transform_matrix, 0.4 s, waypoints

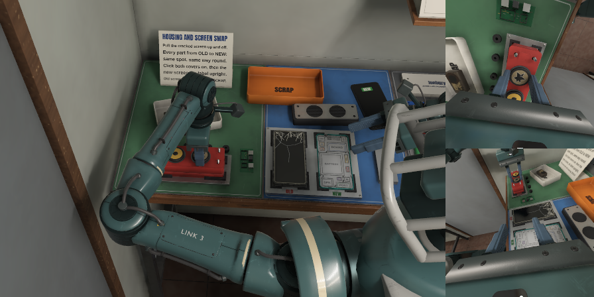R 364 4 148, 20 84 -51, 97 -23 -1, 52. L 448 339 65, 1 0 -100, -97 24 -1, 40. Base. Camera -308 417 1010, 62 -11 -77, -17 -98 0
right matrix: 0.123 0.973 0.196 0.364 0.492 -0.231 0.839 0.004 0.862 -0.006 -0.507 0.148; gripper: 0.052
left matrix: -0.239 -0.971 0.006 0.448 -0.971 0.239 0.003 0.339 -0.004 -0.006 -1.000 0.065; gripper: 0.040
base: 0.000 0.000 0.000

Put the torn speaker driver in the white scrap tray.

right matrix: 0.123 0.973 0.196 0.365 0.492 -0.231 0.839 0.004 0.862 -0.007 -0.507 0.148
left matrix: -0.239 -0.971 0.004 0.448 -0.971 0.239 0.002 0.339 -0.003 -0.004 -1.000 0.078; gripper: 0.032
